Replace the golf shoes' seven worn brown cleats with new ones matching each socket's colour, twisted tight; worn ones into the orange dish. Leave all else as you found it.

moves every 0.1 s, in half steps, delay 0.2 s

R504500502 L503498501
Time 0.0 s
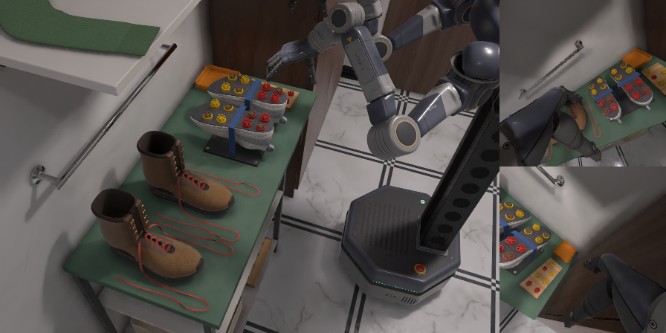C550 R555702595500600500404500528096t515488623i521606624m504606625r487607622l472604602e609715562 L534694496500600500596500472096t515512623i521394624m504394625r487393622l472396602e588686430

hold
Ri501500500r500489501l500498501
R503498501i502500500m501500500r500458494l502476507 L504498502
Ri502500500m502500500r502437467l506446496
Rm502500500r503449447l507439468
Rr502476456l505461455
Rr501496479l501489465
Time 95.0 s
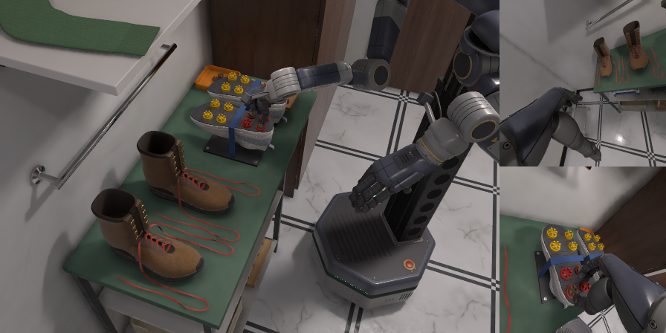C550 R514738504501600500459500591030t514524624i524570625m506570625r490540566l478539560e593705514 L573686390500600500598500521096t515512623i521394624m504394625r487393622l472396602e657685396

R495500503 B496497503
R497500502 B497498502
hold
R501498502
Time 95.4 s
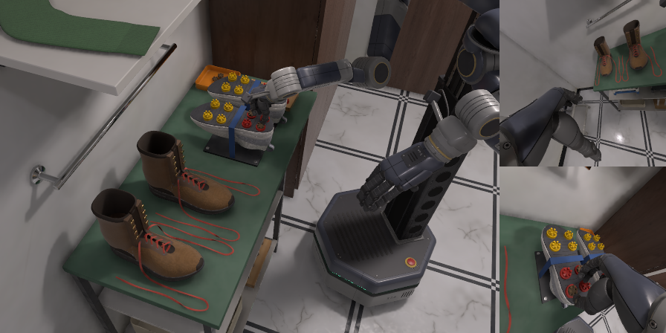C550 R514738504501600500459500591030t514524624i524570625m506570625r490540566l478539560e594704515 L576686390500600500597500522096t515512623i521394624m504394625r487393622l472396602e661685398

hold
hold
hold
hold
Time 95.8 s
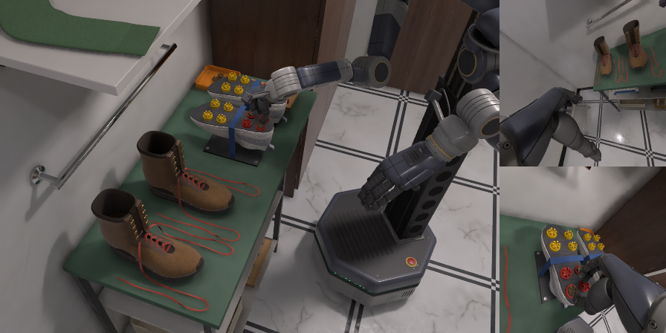C550 R514738504501600500459500591030t514524624i524570625m506570625r490540566l478539560e594704515 L577686391500600500597500523096t515512623i521394624m504394625r487393622l472396602e661685398

R502498503
L502502503
R501498502e496506498 L501510502e497512499
Re497512495 L501518502e499520498
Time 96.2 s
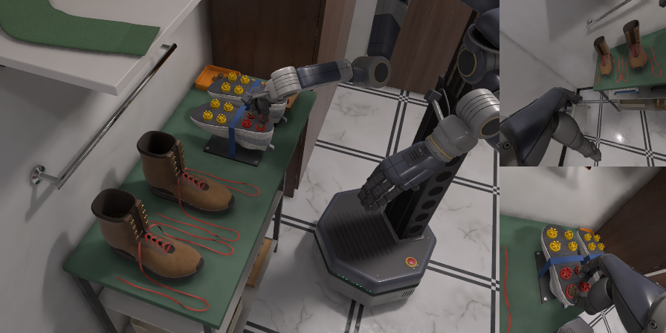C550 R514738504501600500459500591030t514524624i524570625m507570625r490540566l478539560e594704515 L577686391500600500597500523096t515512623i521394624m504394625r487393622l472396602e661685398

R502496503e496518493 L502524503e499526498
Re494520492 L502528503e499530498
Re493522490 L502532503e497536499
Re492524491 L502534503e497538499
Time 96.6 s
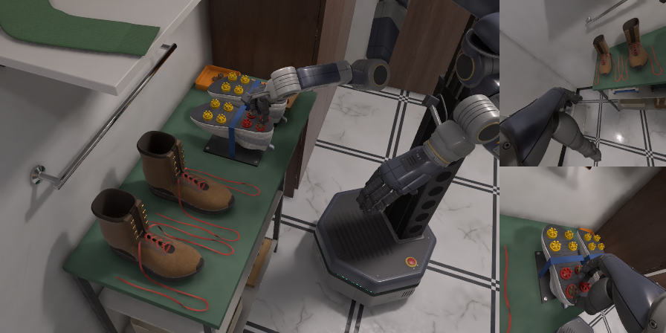C550 R514738504501600500459500591030t514524624i524570625m506570625r490540566l478539560e593706514 L577690391500600500597500523096t515512623i521394624m504394625r487393622l472396602e661689398

Re492524491 L502536503e499538498
Re492522491 L502536503e499536498
R501500502e493518493 L501532502e497532499
Re492514496 L501526502e497528499
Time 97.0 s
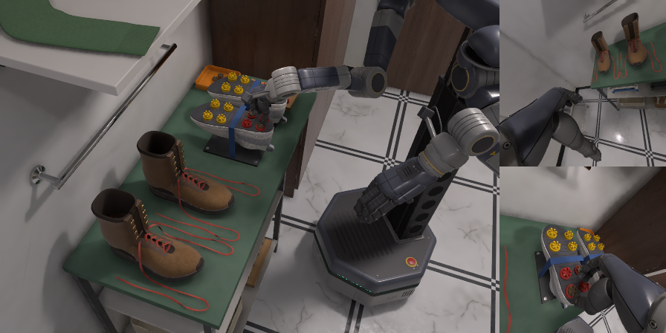C550 R514738504501600500459500591030t514524624i524570625m506570625r490540566l478539560e592712512 L577698391500600500597500523096t515512623i521394624m504394625r487393622l472396602e661697398

Re495512496 L502520503e497522499
L502512503e497516499
R502500503 L502504503e497506499
hold
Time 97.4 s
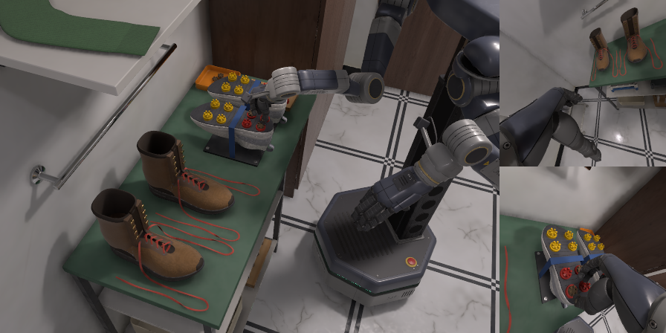C550 R514738504501600500459500591030t514524624i524570625m506570625r490540566l478539560e591716511 L577704391500600500597500523096t515512623i521394624m504394625r487393622l472396602e661703398

hold
hold
R503516501
R506532501
R506534501
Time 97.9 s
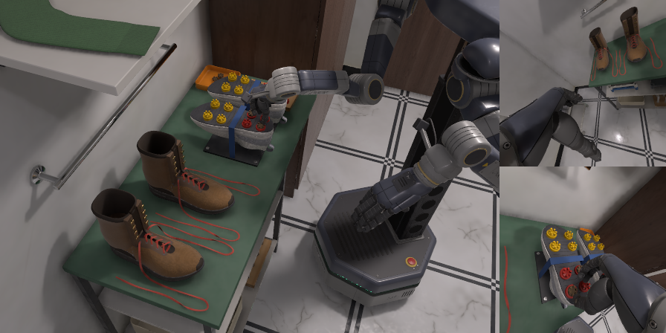C550 R514738504501600500459500591030t514524624i524570625m506570625r490540566l478539560e591716511 L577705391500600500597500523096t515512623i521394624m504394625r487393622l472396602e661704398

R504528502t501503500i500497500m500496500
R502516503t501504500i500496500m500495500
R502504503501496502500m500495500
R501498502499480503500t500503500i500496500m500495500
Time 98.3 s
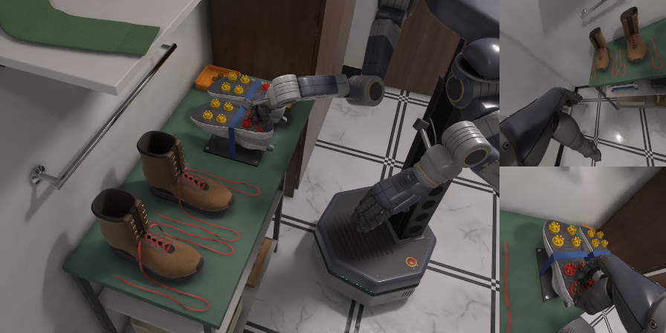C550 R514745504501600500459500591029t515525624i524569625m506569625r490540566l478539560e592719512 L577705391500600500597500523096t515512623i521394624m504394625r487393622l472396602e661704398

R501498502498462501500t500503500i500496500m500495500
R502500503500448500500i500496500m500498500
R502500503500438500500t500498500i500496500m500501499
R501500502500428500500i500498500
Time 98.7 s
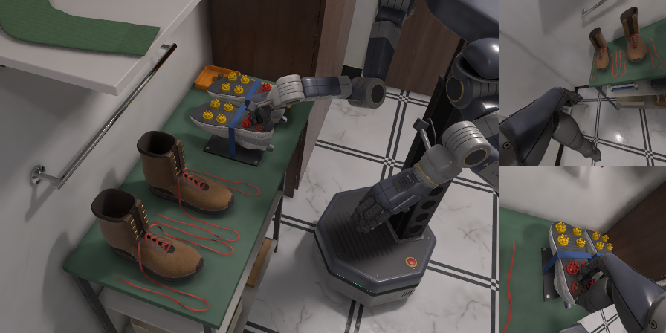C550 R514746504500600500446500584020t515528624i524564625m506563626r490540566l478539560e595723514 L577705391500600500597500523096t515512623i521394624m504394625r487393622l472396602e661704398

R501500502500422500500t500510498i499496499m500494498r500500499l500500499
R503500501500418500500t501521494i498492497m499488496r500500497l501500497
R504498502500422500500t502528490i498488495m499485495e513526530
R502498503500450500500t500519494i499491497m499490496r500500497l501501497
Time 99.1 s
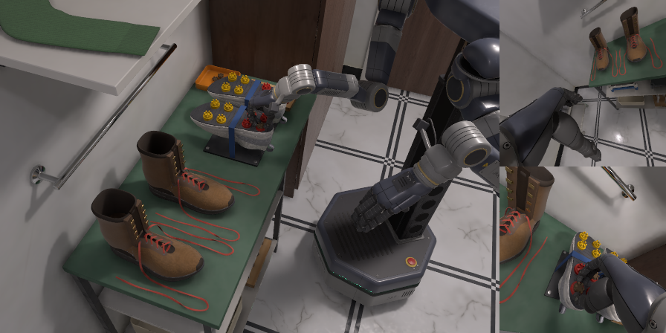C550 R514746504500600500411500546019t516528624i524562625m506563625r490540566l478539560e600732522 L577705391500600500597500523096t515512623i521394624m504394625r487393622l472396602e661704398

Rt497517494r500500497l501501497
Rt495518494m500491496
Rt495521492i498490496m501490495r500500497l500500498
Rt496517494i498492497m500492496
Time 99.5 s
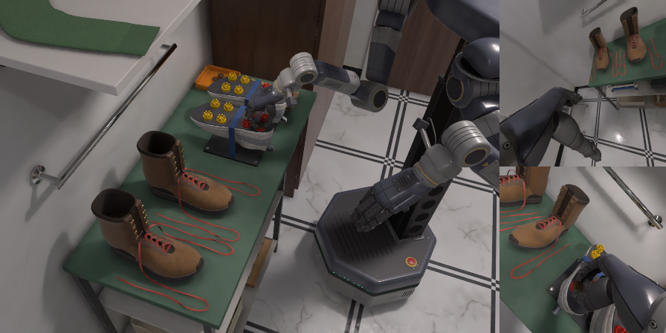C550 R514746504500600500400500509015t520531624i524561625m505560625r490540562l479540556e602736526 L577705391500600500597500523096t515512623i521394624m504394625r487393622l472396602e661704398

Rt499506498i499497499m500497499r500500501l500500501
Rt500499500i500501500m499501500
Rt500498500i501502500m500502500
Rt500497500i500503500m500504500
hold
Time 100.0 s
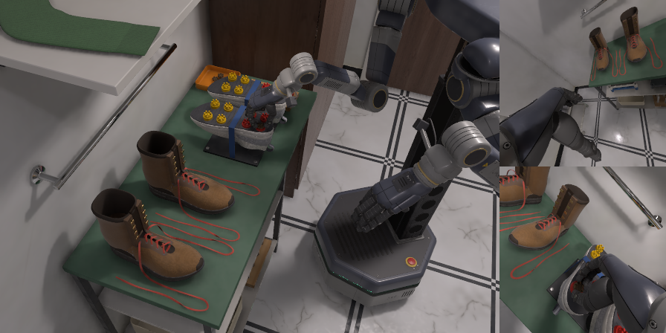C550 R514746504500600500400500510017t520529624i524563625m505561625r490540561l479540555e602736526 L577705391500600500597500523096t515512623i521394624m504394625r487393622l472396602e661704398

Ri500502500
Rt500501500m500503500
R499500503500504500500t500501500
R501500502500530500500m500504501
R501500502500560500500
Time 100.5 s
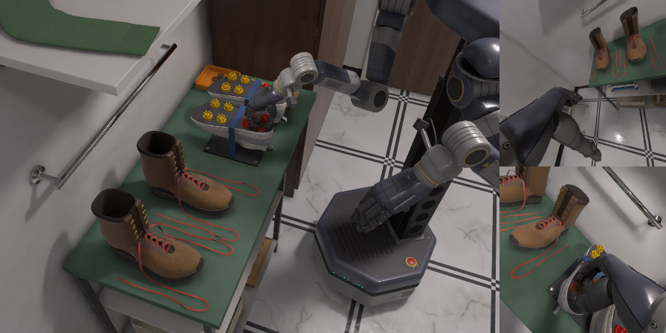C550 R514745504500600500400500510022t520527624i524565625m505562624r490540562l479540555e602736526 L577705391500600500597500523096t515512623i521394624m504394625r487393622l472396602e661704398

R502500503500572500500
R501498502500574500500t499500500m500502500r500500501
R501498502500574500500t497499500i500501500m501501500r500500502l500500502
R502496503500570500500t495503500i500497500m501496500r500500504l500499504
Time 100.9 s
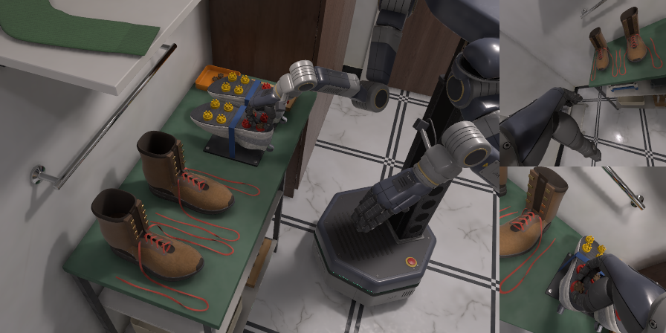C550 R514746504500600500411500545023t520528624i524566625m505566625r490540562l479540555e601732521 L577705391500600500597500523096t515512623i521394624m504394625r487393622l472396602e661704398

R502498503498550501500
R501498504498522501500i500496500m501496500
R502498503500490500500t499499500i500496500m501500500
R502500503500464500500i499496500m500501500
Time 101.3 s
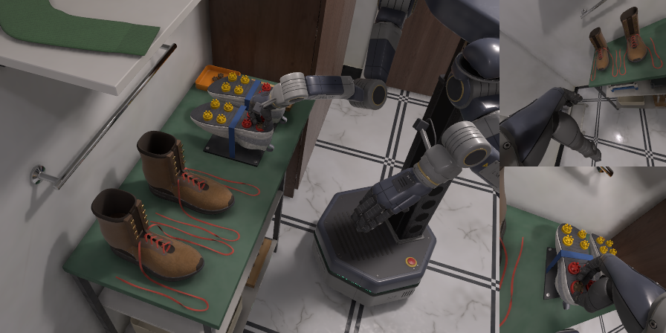C550 R514745504500600500442500581020t516529624i524564625m506564625r490540565l479539559e596724515 L577705391500600500597500523096t515512623i521394624m504394625r487393622l472396602e661704398

R501500502500446500500t500504499i499499500m500498499e525530519
R501500502500438500500t501515496i498495498m499492497r500500498l500501498
R504500502500436500500t502523493i498491497m499489496r500500497l501500497
R502498503500438500500t501519494m500491497l501501497
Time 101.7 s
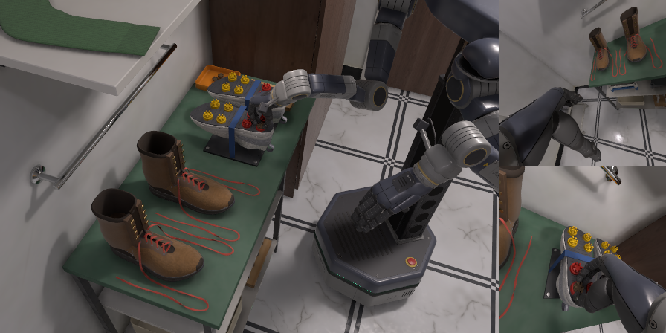C550 R514745504500600500426500567020t515528624i524562626m506564625r490540566l479539559e598728517 L577705391500600500597500523096t515512623i521394624m504394625r487393622l472396602e661704398

R499498503500438500500t499518494i499490497m500492497r500500497l501501497
R501498502498442501500t497518494i499489496r500500497
R501500502498462501500t495522492i499488495m500492496l500500498
Rt494524491i498486495m500490496r500500497l500500498
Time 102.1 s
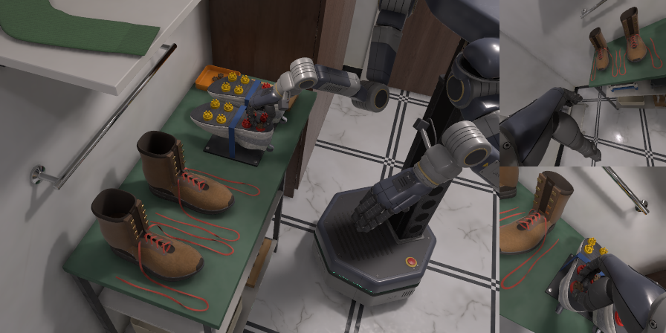C550 R514745504500600500403500526015t520531624i523562625m506560625r490540563l479540556e602734524 L577705391500600500597500523096t515512623i521394624m504394625r487393622l472396602e661704398

Rt494525490m500490495l500500498
Rr500501497l500501498
R501500502t495519493i498490496m500492496
Rt498506498i500497499m500497499r500500501l500500501
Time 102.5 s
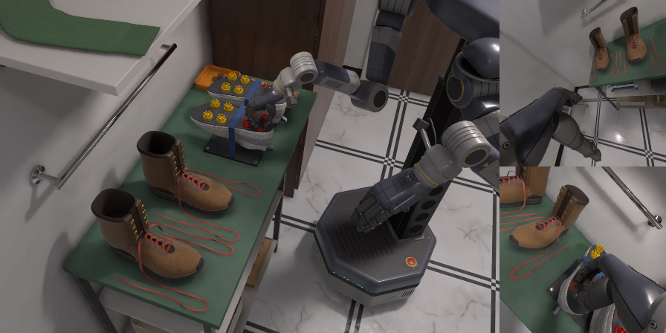C550 R514745504500600500400500510014t520532624i524561625m505560625r491540559l479540553e602736526 L577705391500600500597500523096t515512623i521394624m504394625r487393622l472396602e661704398

Rt500499500i500501500m500501500
Rt500498500i500502500m500502500
Rt500497500i500503500m500504500
hold
Rt500498500i500502500
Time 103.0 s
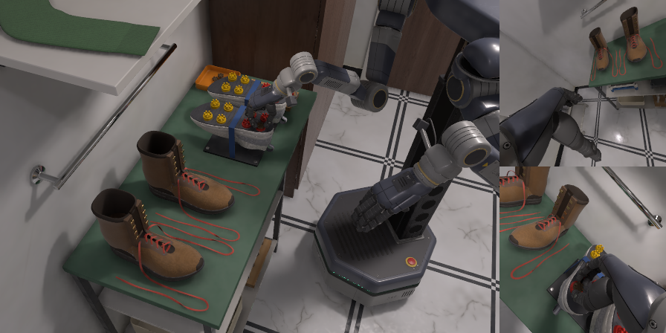C550 R514745504500600500400500510018t520530624i524563625m505562625r491540559l479540553e602736526 L577705391500600500597500523096t515512623i521394624m504394625r487393622l472396602e661704398

Rt500499500m501503501
R501500502500504500500
R501500502500530500500
R501498502500558500500m500503501
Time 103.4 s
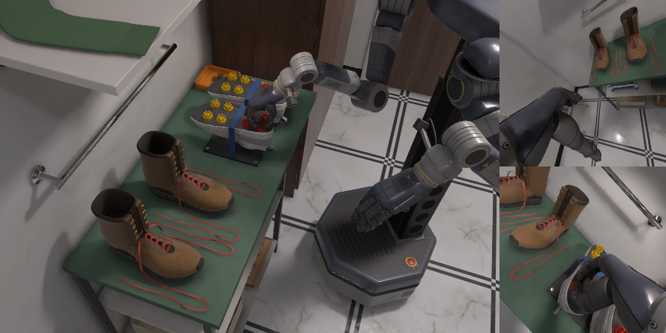C550 R514745504500600500401500510022t520528624i524566625m505563624r491540559l479540554e602736526 L577705391500600500597500523096t515512623i521394624m504394625r487393622l472396602e661704398

R501498502500572500500
R501498502500574500500t499500500m500502500r500500501l500499501
R502498503500576500500t497499500i500501500r500500502l500499503
R501498504500572500500t495502500i500497500m501496500r499500506l500499506
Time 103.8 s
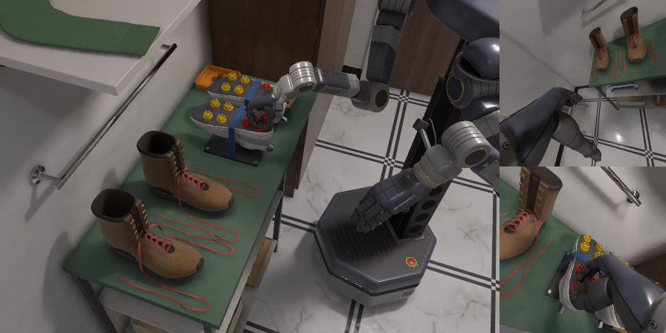C550 R514745504500600500414500551023t520527624i524566625m505566625r491540559l479540554e601732521 L577705391500600500597500523096t515512623i521394624m504394625r487393622l472396602e661704398

R501498504500548500500t496503500i500496500e480462473
R502498503500522500500i500496500m500495500
R503498501500490500500t499498500i500496500m500495500
R502500503500464500500i500498500m500499500
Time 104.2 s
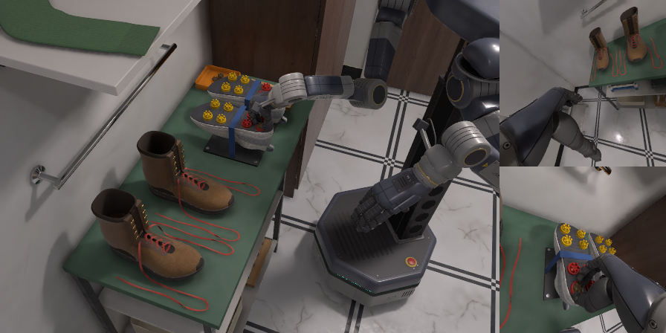C550 R514745504500600500443500582020t516529624i524563625m506563625r490540565l478539559e596723514 L577705391500600500597500523096t515512623i521394624m504394625r487393622l472396602e661704398

R502500503498446501500t501512497i499495498m500494497r500500499l501500499
R503500501498438501500t502526491i498489496m499489494r500500497l501500497
R502500499500436500500t503531488i497486494m499487493
R500498500500438500500t502528489i497485494r500500497l501500497
